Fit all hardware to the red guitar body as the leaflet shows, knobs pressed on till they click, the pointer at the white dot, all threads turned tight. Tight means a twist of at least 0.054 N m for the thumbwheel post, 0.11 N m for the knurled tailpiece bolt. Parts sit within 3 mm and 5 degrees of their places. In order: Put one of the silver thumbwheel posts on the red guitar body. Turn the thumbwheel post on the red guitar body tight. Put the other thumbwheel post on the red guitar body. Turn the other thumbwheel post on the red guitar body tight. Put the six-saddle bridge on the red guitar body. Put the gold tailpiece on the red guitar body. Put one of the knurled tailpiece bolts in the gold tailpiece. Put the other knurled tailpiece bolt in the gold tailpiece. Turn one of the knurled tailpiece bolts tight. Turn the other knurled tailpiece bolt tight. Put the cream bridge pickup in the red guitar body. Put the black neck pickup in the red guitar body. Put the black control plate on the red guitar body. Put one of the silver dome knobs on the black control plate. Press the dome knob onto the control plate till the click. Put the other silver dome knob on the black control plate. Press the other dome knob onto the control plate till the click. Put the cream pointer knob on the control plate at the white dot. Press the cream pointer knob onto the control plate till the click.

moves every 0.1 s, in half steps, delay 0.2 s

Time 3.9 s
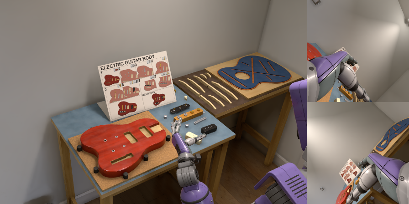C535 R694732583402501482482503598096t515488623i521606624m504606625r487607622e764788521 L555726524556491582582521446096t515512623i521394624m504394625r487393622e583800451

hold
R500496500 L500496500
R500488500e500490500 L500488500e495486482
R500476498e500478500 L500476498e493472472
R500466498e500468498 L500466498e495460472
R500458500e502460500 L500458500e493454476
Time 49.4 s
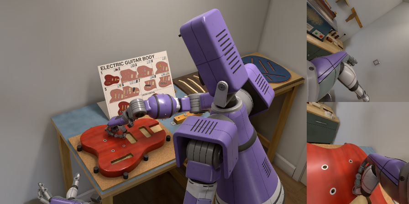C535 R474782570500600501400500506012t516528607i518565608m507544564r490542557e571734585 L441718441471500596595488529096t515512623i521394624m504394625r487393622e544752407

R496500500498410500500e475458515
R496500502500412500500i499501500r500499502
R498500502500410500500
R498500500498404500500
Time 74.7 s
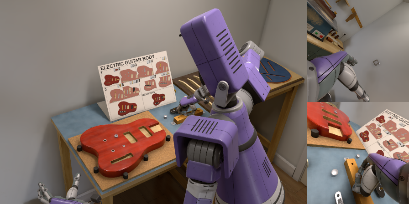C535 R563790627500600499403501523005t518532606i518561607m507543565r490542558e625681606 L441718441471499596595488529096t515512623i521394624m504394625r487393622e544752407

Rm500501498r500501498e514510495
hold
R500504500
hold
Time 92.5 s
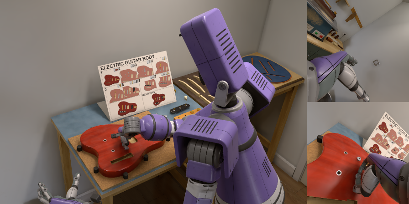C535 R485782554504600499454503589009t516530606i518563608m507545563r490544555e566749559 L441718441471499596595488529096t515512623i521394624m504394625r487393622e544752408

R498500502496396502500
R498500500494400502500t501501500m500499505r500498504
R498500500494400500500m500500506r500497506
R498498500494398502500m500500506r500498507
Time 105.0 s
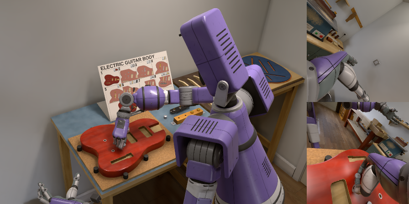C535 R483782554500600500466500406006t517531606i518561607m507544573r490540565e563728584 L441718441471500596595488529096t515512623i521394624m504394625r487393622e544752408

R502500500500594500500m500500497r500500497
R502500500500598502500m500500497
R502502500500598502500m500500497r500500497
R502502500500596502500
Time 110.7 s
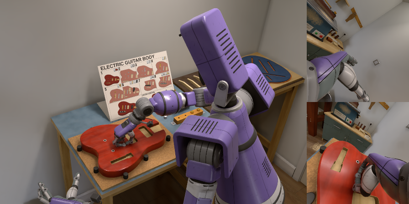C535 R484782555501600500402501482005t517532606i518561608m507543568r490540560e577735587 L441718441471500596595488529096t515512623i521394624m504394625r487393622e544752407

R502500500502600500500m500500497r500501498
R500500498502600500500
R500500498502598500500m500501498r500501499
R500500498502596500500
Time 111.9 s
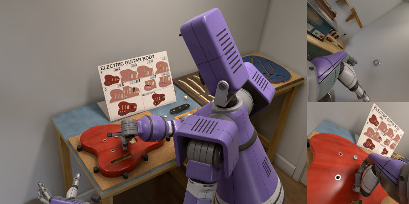C535 R485782554499600500491500600006t517532607i518561608m507545562r490543556e558747553 L441718441471500596595488529096t515512623i521394624m504394625r487393622e544752408

R500500500500478498500t500499500i500501500
R498500502500456500500
R498502502500430500500t500497500i500502500e541500562
R498502502500412500500t500497500
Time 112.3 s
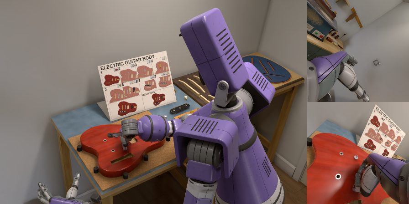C535 R485782554500600500479500598007t517531607i518562608m507545562r490543556e561747556 L441718441471499596595488529096t515512623i521394624m504394625r487393622e544752408

R500500504500402500500i500502500
R500500502500398500500e552474586
R498500500498398500500i500502500m500500501r500500501
R498500500498400500500t500501500m500499504r500499504
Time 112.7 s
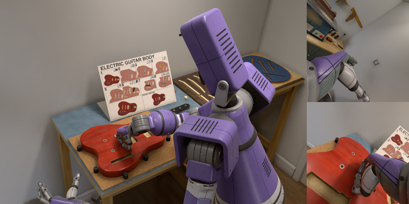C535 R484782554500600501424500564012t517528607i518564608m507545562r490543556e572744574 L441718441471500596595488529096t515512623i521394624m504394625r487393622e544752408

R498500500498400500500m500499505r500498505
R498500500498402500500m500499505
R498500502498402500500i499500500
R498500502498406500500
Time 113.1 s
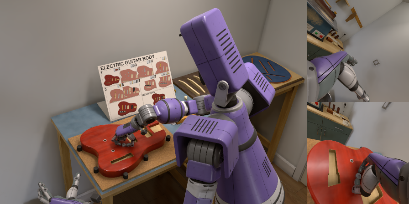C535 R484782554501600501400501494011t517529607i518565608m507544567r490541560e577735587 L441718441471499596595488529096t515512623i521394624m504394625r487393622e544752408

R498500500498406500500
R496500498498404500500
R496500498498402498500
R498500498498402498500
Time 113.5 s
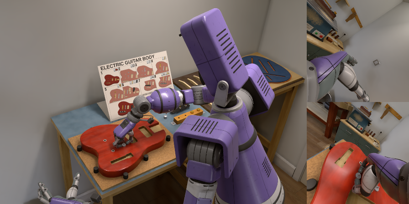C535 R484782554500600501428501430011t517529607i517565608m507544569r490541561e569727589 L441718441471500596595488529096t515512623i521394624m504394625r487393622e544752408

R500498498498420500500
R500498498498448500500
R500500498500476500500m500500502r500500502
Rm500500504r500499504
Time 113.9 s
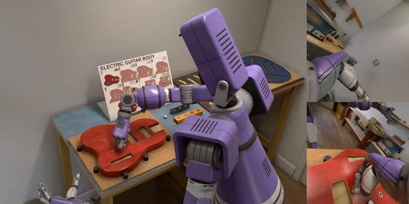C535 R483782554500600499483499401011t517529607i517565608m507544569r490541561e555723582 L441718441471500596595488529096t515512623i521394624m504394625r487393622e544752408

hold
hold
Rt500502500i500498500m499500502r500500502
Rt500505500i501495500
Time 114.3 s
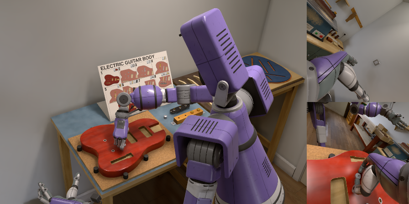C535 R483782554500600500490500401011t517529607i517565608m507544572r490540565e554723581 L441718441471500596595488529096t515512623i521394624m504394625r487393622e544752408

R500500502500502500500i501495500
R500500500500506500500t500499500i501495500m500500501
R500502500500522500500t500499499i500499499
R500502500500542500500t500502498i500497498m500500499r500500499
R500502502502566500500t501506497i500496497m500500497r500500497
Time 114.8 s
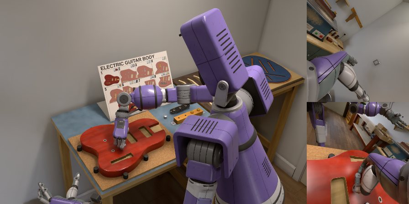C535 R483782554500600500485500401007t517530607i518561609m506543574r490540566e556724582 L441718441471500596595488529096t515512623i521394624m504394625r487393622e544752408

R502500504500586500500t501507497i501495497e568510539
R502500502500594500500i501494498m500500497r500500497
R502500500500594500500m500500497r500500497e557522516
R502500500498594502500m500500497e550542496
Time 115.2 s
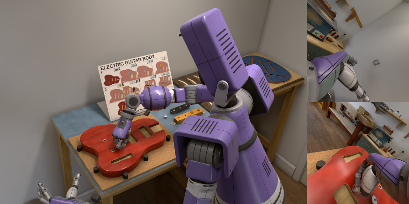C535 R484782554501600501430501428006t517532606i518561607m506544571r490540563e569726589 L441718441471499596595488529096t515512623i521394624m504394625r487393622e544752408

R502500500498596502500m500500497r500500497
R502500500500598500500m500500497r500500497
R500500500502598500500t501505498i501493497m500500497
R500500500502600500500m500500497r500501498
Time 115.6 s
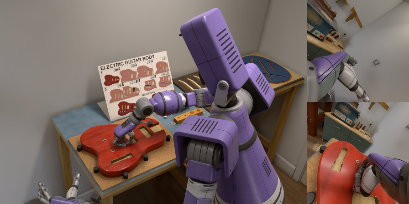C535 R484782555500600499402500482005t517532606i518561608m506544568r490540560e577735586 L441718441471500596595488529096t515512623i521394624m504394625r487393622e544752408

R500500498502600500500
R500500498502600500500m500501498r500501498
R500500498502596500500
R500502498502598498500e439512425
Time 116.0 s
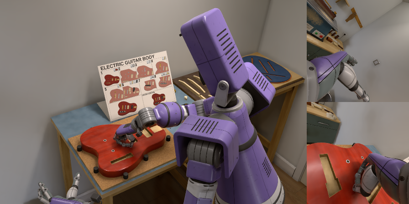C535 R485782555500600499421500561005t517532607i518560608m506544564r490541557e572745572 L441718441471500596595488529096t515512623i521394624m504394625r487393622e544752408

R500502498500598498500m500501499r500502499
R500500498502582498500
R500500498502558498500
R500500498500532498500
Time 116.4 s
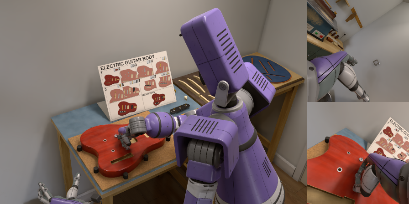C535 R485782554499600500477500597006t517532607i518560608m506545563r490543556e561747557 L441718441471500596595488529096t515512623i521394624m504394625r487393622e544752407

hold
hold
R498500500t501504498i501495497
R498500500500494498500t500502499i500498499e498494510
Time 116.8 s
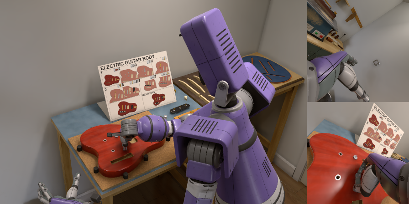C535 R485782554499600500491500600006t517532607i518561608m506545563r490543555e558747553 L441718441471500596595488529096t515512623i521394624m504394625r487393622e544752408

R498500500500478498500t500499500i500501500
R498500502500456498500t500498500i500501500
R498500504500430500500t500497500i500502500
R500502502500412500500t500497500i500502500
